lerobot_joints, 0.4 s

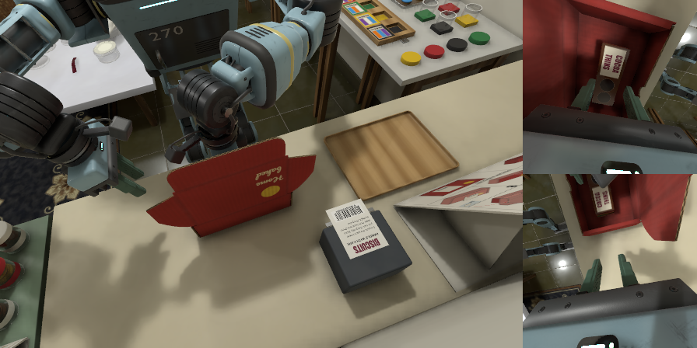R joints 118 37 -71 86 95 -96 -40, 580 -180 152, 0 25 -97, 100 0 0, 30. L joints 122 5 -86 68 88 -93 -28, 581 -7 83, 0 -1 -100, -100 0 0, 51. Torso joints 327. Base. Camera 913 -13 568, -53 11 -84, 33 94 -8
{"right_j1.pos": 118.4, "right_j2.pos": 37.2, "right_j3.pos": -71.0, "right_j4.pos": 86.1, "right_j5.pos": 95.3, "right_j6.pos": -95.6, "right_j7.pos": -40.5, "right_grip.pos": 28, "left_j1.pos": 121.5, "left_j2.pos": 5.1, "left_j3.pos": -86.5, "left_j4.pos": 67.5, "left_j5.pos": 87.9, "left_j6.pos": -92.5, "left_j7.pos": -27.7, "left_grip.pos": 47, "t1.pos": 327.5, "forward.pos": 0.0, "left.pos": 0.0, "turn_left.pos": 0.0}

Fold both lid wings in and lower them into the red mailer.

{"right_j1.pos": 118.3, "right_j2.pos": 37.2, "right_j3.pos": -71.0, "right_j4.pos": 86.1, "right_j5.pos": 95.3, "right_j6.pos": -95.5, "right_j7.pos": -40.5, "right_grip.pos": 28, "left_j1.pos": 126.2, "left_j2.pos": 16.2, "left_j3.pos": -81.0, "left_j4.pos": 78.0, "left_j5.pos": 94.1, "left_j6.pos": -95.4, "left_j7.pos": -27.4, "left_grip.pos": 28, "t1.pos": 327.8, "forward.pos": -0.1, "left.pos": 0.0, "turn_left.pos": 0.0}
